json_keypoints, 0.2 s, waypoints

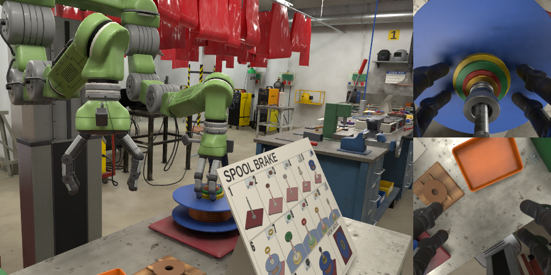R 564 -295 1053, 8 -5 -100, -58 -82 0, 84, tips 18 -50 147, 18 50 147, -18 50 147, -18 -50 147. L 568 31 965, 0 0 -100, -34 94 0, 73, tips 19 45 147, 18 -44 147, -18 -45 147, -18 44 147. Base. Camera 1067 -647 1254, -60 78 -18, 78 62 5
{"right": {"points": [554.7, -289.1, 1172.6, 594.2, -252.8, 1053.3, 534.0, -337.7, 1053.0], "thumb": [18.4, -50.2, 146.7], "index": [18.4, 49.9, 146.7], "middle": [-18.4, 49.9, 146.8], "ring": [-18.4, -49.8, 146.8]}, "left": {"points": [567.6, 30.7, 1085.0, 551.6, 74.8, 965.1, 583.5, -13.1, 965.0], "thumb": [18.8, 45.1, 147.0], "index": [18.4, -44.4, 146.7], "middle": [-18.4, -45.1, 147.0], "ring": [-18.4, 44.4, 146.9]}, "base": [0.0, 0.0, 0.000]}

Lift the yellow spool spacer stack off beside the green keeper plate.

{"right": {"points": [554.2, -289.3, 1172.8, 593.8, -252.8, 1053.6, 533.4, -337.9, 1053.2], "thumb": [18.4, -50.3, 146.7], "index": [18.4, 50.2, 146.7], "middle": [-18.4, 50.2, 146.7], "ring": [-18.4, -50.4, 146.7]}, "left": {"points": [567.0, 30.7, 1081.0, 553.7, 70.1, 961.1, 581.4, -8.1, 961.0], "thumb": [18.8, 39.3, 147.0], "index": [18.4, -38.0, 146.7], "middle": [-18.4, -39.3, 147.0], "ring": [-18.4, 38.1, 146.9]}, "base": [0.0, 0.1, 0.000]}
